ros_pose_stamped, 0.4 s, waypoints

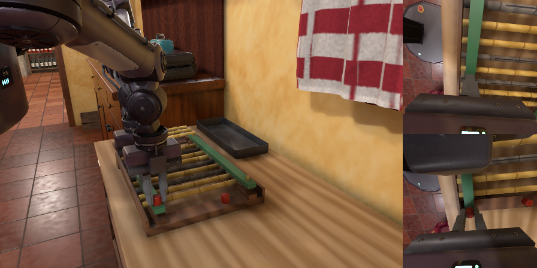R 415 -166 79, 0 1 -100, 98 17 0, 19. L 393 -43 72, 0 0 -100, 98 17 0, 0. Base. Camera 385 -742 430, 21 91 -35, 97 -24 -3
right_pose: {position: {x: 0.4154, y: -0.1662, z: 0.0789}, orientation: {x: -0.643, y: -0.766, z: -0.002, w: 0.001}}
right_gripper: {position: 0.0190}
left_pose: {position: {x: 0.3934, y: -0.0431, z: 0.0725}, orientation: {x: -0.643, y: -0.766, z: -0.001, w: 0.000}}
left_gripper: {position: 0.0000}
base: {forward: 0.0000, left: 0.0000, turn_left: 0.000}

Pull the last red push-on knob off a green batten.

right_pose: {position: {x: 0.4138, y: -0.1669, z: 0.0987}, orientation: {x: -0.642, y: -0.766, z: -0.002, w: 0.002}}
right_gripper: {position: 0.0000}
left_pose: {position: {x: 0.3941, y: -0.0425, z: 0.0649}, orientation: {x: -0.643, y: -0.766, z: -0.003, w: 0.000}}
base: {forward: 0.0000, left: -0.0001, turn_left: 0.000}
